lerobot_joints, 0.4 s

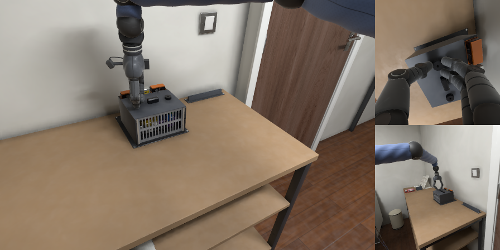R joints 97 9 -102 63 -82 8 168, 951 11 948, 6 -2 -100, 91 -40 6, 18, tips 0 -22 176, 15 18 177, -15 18 178. Torso joints 688. Base. Camera 187 274 1388, 70 -44 -56, -51 -86 4
{"j1.pos": 97.0, "j2.pos": 9.1, "j3.pos": -102.4, "j4.pos": 63.2, "j5.pos": -81.9, "j6.pos": 7.6, "j7.pos": 167.8, "grip.pos": 12, "thumb_x.pos": 0.0, "thumb_y.pos": -22.2, "thumb_z.pos": 176.4, "index_x.pos": 15.2, "index_y.pos": 18.3, "index_z.pos": 177.4, "middle_x.pos": -15.2, "middle_y.pos": 17.9, "middle_z.pos": 177.5, "t1.pos": 687.8, "forward.pos": 0.0, "left.pos": 0.0, "turn_left.pos": 0.0}

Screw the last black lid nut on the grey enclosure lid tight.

{"j1.pos": 98.9, "j2.pos": 10.3, "j3.pos": -105.0, "j4.pos": 65.2, "j5.pos": -78.5, "j6.pos": 11.1, "j7.pos": 132.2, "grip.pos": 19, "thumb_x.pos": 0.0, "thumb_y.pos": -26.2, "thumb_z.pos": 176.4, "index_x.pos": 15.2, "index_y.pos": 25.1, "index_z.pos": 177.4, "middle_x.pos": -15.2, "middle_y.pos": 24.6, "middle_z.pos": 177.5, "t1.pos": 686.3, "forward.pos": -0.1, "left.pos": 0.0, "turn_left.pos": 0.0}
